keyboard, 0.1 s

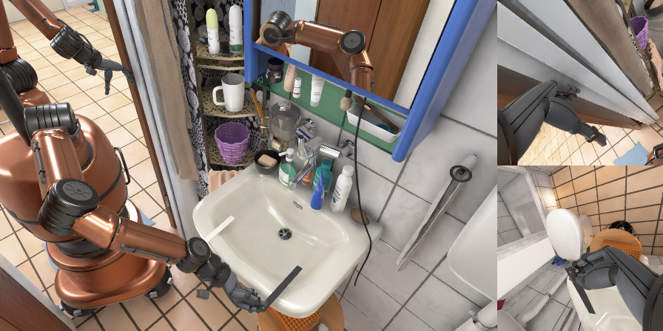R 32 818 327, 95 -5 -31, 1 99 -12, 0, tips 13 35 104, 24 43 104, 6 44 105, -8 34 50. L -456 605 1000, 0 100 0, -72 0 -70, 81, tips 13 10 103, 18 -89 104, 3 -89 105, -11 -90 102. Camera 1680, 0 71 71, 100 0 0

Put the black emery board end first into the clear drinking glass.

R> a7 r22 w16 k4 q3 l2 ring 0 1 -2
